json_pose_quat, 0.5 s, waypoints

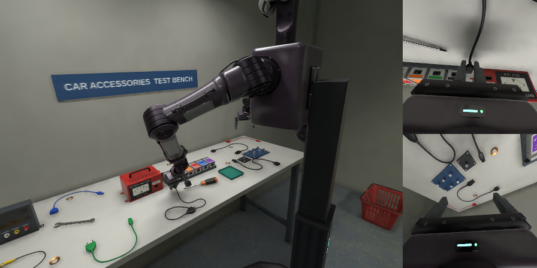R 399 -356 263, 30 -30 -91, 70 71 0, 110. L 527 195 40, 49 -11 -86, 22 97 0, 18. Base. Camera -208 772 610, 63 -72 -29, -76 -65 -5
{"right": {"position": [0.399, -0.356, 0.263], "rotation": [0.200, 0.371, 0.903, -0.084], "gripper": 0.110}, "left": {"position": [0.527, 0.195, 0.040], "rotation": [0.259, 0.109, 0.959, -0.028], "gripper": 0.018}, "base": [0.000, 0.000, 0.000]}

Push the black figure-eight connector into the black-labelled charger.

{"right": {"position": [0.399, -0.355, 0.263]}, "left": {"position": [0.532, 0.150, 0.035], "rotation": [0.259, 0.108, 0.959, -0.029], "gripper": 0.000}}
